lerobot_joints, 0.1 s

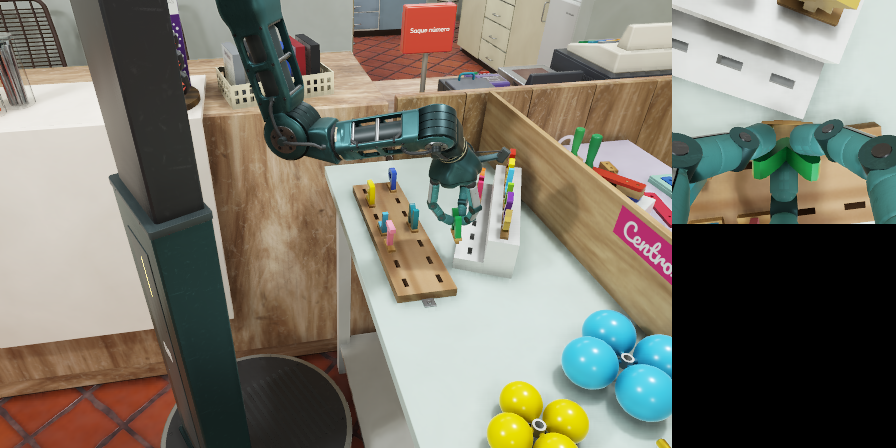R joints 56 9 98 44 -89 101, 379 -280 118, 17 -11 -98, -89 -44 -11, 15, tips 0 -15 151, 12 7 151, -16 9 152. Torso joints 832. Base. Camera -312 -825 677, 48 67 -56, 81 -58 -1
{"j1.pos": 55.6, "j2.pos": 8.8, "j3.pos": 98.1, "j4.pos": 44.0, "j5.pos": -88.7, "j6.pos": 101.1, "grip.pos": 10, "thumb_x.pos": 0.0, "thumb_y.pos": -14.9, "thumb_z.pos": 150.8, "index_x.pos": 11.7, "index_y.pos": 6.7, "index_z.pos": 150.8, "middle_x.pos": -15.8, "middle_y.pos": 9.1, "middle_z.pos": 151.7, "t1.pos": 831.6, "forward.pos": 0.0, "left.pos": 0.0, "turn_left.pos": 0.0}

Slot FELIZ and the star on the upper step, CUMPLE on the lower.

{"j1.pos": 46.2, "j2.pos": 10.2, "j3.pos": 97.5, "j4.pos": 38.4, "j5.pos": -80.3, "j6.pos": 113.5, "grip.pos": 0, "thumb_x.pos": 0.0, "thumb_y.pos": -13.3, "thumb_z.pos": 150.0, "index_x.pos": 8.9, "index_y.pos": 5.3, "index_z.pos": 149.4, "middle_x.pos": -10.1, "middle_y.pos": 5.3, "middle_z.pos": 149.0, "t1.pos": 831.6, "forward.pos": 0.0, "left.pos": 0.0, "turn_left.pos": 0.0}
